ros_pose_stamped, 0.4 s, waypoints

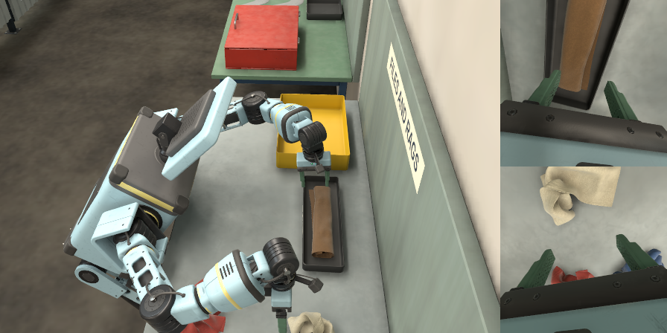R 528 -455 170, 5 0 -100, 2 -100 0, 98. L 615 96 111, 10 0 -99, -99 -1 -10, 70. Base. Camera 540 -1173 1276, -9 75 -65, 100 10 -3
right_pose: {position: {x: 0.5281, y: -0.4548, z: 0.1699}, orientation: {x: 1.000, y: 0.009, z: 0.023, w: 0.001}}
right_gripper: {position: 0.0984}
left_pose: {position: {x: 0.6146, y: 0.0958, z: 0.1109}, orientation: {x: -0.709, y: 0.703, z: -0.037, w: 0.036}}
left_gripper: {position: 0.0703}
base: {forward: 0.0000, left: 0.0000, turn_left: 0.000}

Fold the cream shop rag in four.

right_pose: {position: {x: 0.5937, y: -0.4652, z: 0.1580}, orientation: {x: 1.000, y: 0.001, z: -0.002, w: 0.003}}
right_gripper: {position: 0.1095}
left_pose: {position: {x: 0.6146, y: 0.0959, z: 0.1109}, orientation: {x: -0.709, y: 0.703, z: -0.037, w: 0.036}}
base: {forward: 0.0001, left: 0.0000, turn_left: 0.000}
